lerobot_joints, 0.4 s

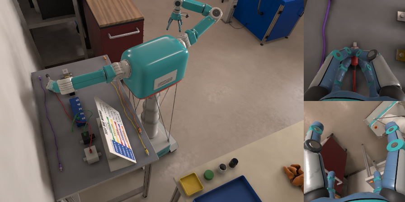R joints 69 108 -42 129 121 -98 -45, 282 -392 318, 0 0 -100, 0 100 0, 126, tips 0 -73 123, 72 0 123, 0 72 123, -72 0 123. L joints 22 92 -61 83 -42 10 -88, 447 640 19, 67 -3 -74, 50 -72 48, 10, tips 0 7 123, 7 0 123, 0 -17 122, -18 0 122. Torso joints 489. Base. Camera -940 756 1419, 48 -39 -78, -57 -82 6
{"right_j1.pos": 69.3, "right_j2.pos": 108.4, "right_j3.pos": -42.1, "right_j4.pos": 129.0, "right_j5.pos": 120.7, "right_j6.pos": -98.2, "right_j7.pos": -45.5, "right_grip.pos": 100, "right_thumb_x.pos": 0.0, "right_thumb_y.pos": -72.6, "right_thumb_z.pos": 123.2, "right_index_x.pos": 72.4, "right_index_y.pos": 0.0, "right_index_z.pos": 123.3, "right_middle_x.pos": 0.0, "right_middle_y.pos": 72.4, "right_middle_z.pos": 123.3, "right_ring_x.pos": -72.4, "right_ring_y.pos": 0.0, "right_ring_z.pos": 123.3, "left_j1.pos": 21.9, "left_j2.pos": 92.3, "left_j3.pos": -60.9, "left_j4.pos": 82.7, "left_j5.pos": -42.1, "left_j6.pos": 10.3, "left_j7.pos": -88.3, "left_grip.pos": 8, "left_thumb_x.pos": 0.0, "left_thumb_y.pos": 6.6, "left_thumb_z.pos": 123.1, "left_index_x.pos": 6.7, "left_index_y.pos": 0.0, "left_index_z.pos": 123.3, "left_middle_x.pos": 0.0, "left_middle_y.pos": -16.5, "left_middle_z.pos": 122.4, "left_ring_x.pos": -17.6, "left_ring_y.pos": 0.0, "left_ring_z.pos": 121.9, "t1.pos": 489.1, "forward.pos": 0.0, "left.pos": 0.0, "turn_left.pos": 0.0}

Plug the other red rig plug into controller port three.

{"right_j1.pos": 69.3, "right_j2.pos": 108.4, "right_j3.pos": -42.1, "right_j4.pos": 129.0, "right_j5.pos": 120.7, "right_j6.pos": -98.2, "right_j7.pos": -45.5, "right_grip.pos": 100, "right_thumb_x.pos": 0.0, "right_thumb_y.pos": -72.5, "right_thumb_z.pos": 123.2, "right_index_x.pos": 72.3, "right_index_y.pos": 0.0, "right_index_z.pos": 123.3, "right_middle_x.pos": 0.0, "right_middle_y.pos": 72.3, "right_middle_z.pos": 123.3, "right_ring_x.pos": -72.3, "right_ring_y.pos": 0.0, "right_ring_z.pos": 123.3, "left_j1.pos": 23.7, "left_j2.pos": 95.4, "left_j3.pos": -62.1, "left_j4.pos": 85.0, "left_j5.pos": -42.8, "left_j6.pos": 11.0, "left_j7.pos": -85.9, "left_grip.pos": 0, "left_thumb_x.pos": 0.0, "left_thumb_y.pos": -4.1, "left_thumb_z.pos": 116.7, "left_index_x.pos": -8.9, "left_index_y.pos": 0.0, "left_index_z.pos": 114.0, "left_middle_x.pos": 0.0, "left_middle_y.pos": -3.0, "left_middle_z.pos": 115.4, "left_ring_x.pos": -4.3, "left_ring_y.pos": 0.0, "left_ring_z.pos": 116.2, "t1.pos": 489.1, "forward.pos": 0.0, "left.pos": 0.0, "turn_left.pos": 0.0}
